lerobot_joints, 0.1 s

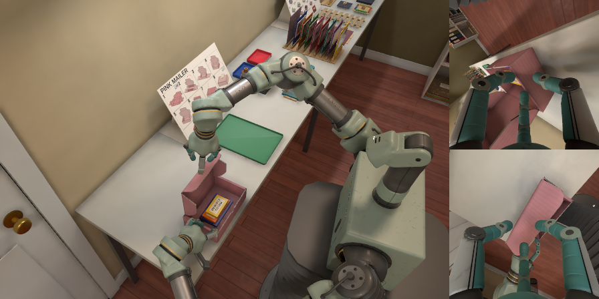R joints 126 10 -117 80 -87 92 40, 550 -39 267, 14 -2 -99, -98 15 -14, 45, tips 0 -31 146, 26 15 146, -27 15 147. L joints 58 41 -56 96 -103 88 100, 488 95 72, -10 -71 -70, 10 69 -72, 36, tips 0 26 147, 23 -13 146, -22 -13 147. Torso joints 265. Base. Camera 228 570 1105, 24 -62 -75, -93 -36 0
{"right_j1.pos": 125.5, "right_j2.pos": 10.3, "right_j3.pos": -116.9, "right_j4.pos": 79.6, "right_j5.pos": -86.7, "right_j6.pos": 92.0, "right_j7.pos": 40.4, "right_grip.pos": 32, "right_thumb_x.pos": 0.0, "right_thumb_y.pos": -30.6, "right_thumb_z.pos": 146.4, "right_index_x.pos": 26.4, "right_index_y.pos": 14.8, "right_index_z.pos": 146.4, "right_middle_x.pos": -26.6, "right_middle_y.pos": 15.2, "right_middle_z.pos": 146.8, "left_j1.pos": 57.8, "left_j2.pos": 40.9, "left_j3.pos": -56.3, "left_j4.pos": 96.0, "left_j5.pos": -102.7, "left_j6.pos": 88.3, "left_j7.pos": 100.1, "left_grip.pos": 25, "left_thumb_x.pos": 0.0, "left_thumb_y.pos": 25.8, "left_thumb_z.pos": 146.7, "left_index_x.pos": 22.8, "left_index_y.pos": -13.0, "left_index_z.pos": 146.5, "left_middle_x.pos": -22.0, "left_middle_y.pos": -12.9, "left_middle_z.pos": 146.6, "t1.pos": 265.5, "forward.pos": 0.0, "left.pos": 0.0, "turn_left.pos": 0.0}

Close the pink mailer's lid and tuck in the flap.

{"right_j1.pos": 124.2, "right_j2.pos": 9.3, "right_j3.pos": -117.5, "right_j4.pos": 74.5, "right_j5.pos": -85.0, "right_j6.pos": 94.8, "right_j7.pos": 34.7, "right_grip.pos": 32, "right_thumb_x.pos": 0.0, "right_thumb_y.pos": -30.5, "right_thumb_z.pos": 146.3, "right_index_x.pos": 26.6, "right_index_y.pos": 14.8, "right_index_z.pos": 146.4, "right_middle_x.pos": -26.8, "right_middle_y.pos": 15.2, "right_middle_z.pos": 146.7, "left_j1.pos": 57.5, "left_j2.pos": 40.7, "left_j3.pos": -57.0, "left_j4.pos": 95.9, "left_j5.pos": -103.6, "left_j6.pos": 88.2, "left_j7.pos": 100.3, "left_grip.pos": 26, "left_thumb_x.pos": 0.0, "left_thumb_y.pos": 26.0, "left_thumb_z.pos": 146.8, "left_index_x.pos": 24.6, "left_index_y.pos": -2.2, "left_index_z.pos": 145.5, "left_middle_x.pos": -27.6, "left_middle_y.pos": -6.3, "left_middle_z.pos": 147.3, "t1.pos": 265.2, "forward.pos": 0.0, "left.pos": 0.0, "turn_left.pos": 0.0}
